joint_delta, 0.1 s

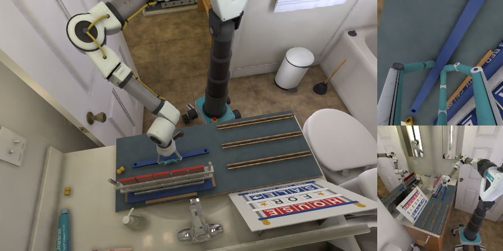R joints 73 76 -118 105 70 -49 54, 398 -490 28, 0 0 -100, 96 -28 0, 15, tips 0 -19 198, 4 11 195, -2 11 196. Torso joints 538. Base. Camera 737 -507 945, -45 16 -88, 42 90 -5

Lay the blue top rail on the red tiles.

R533536524541516445484548t500547478i459469471m541466469 B500500500
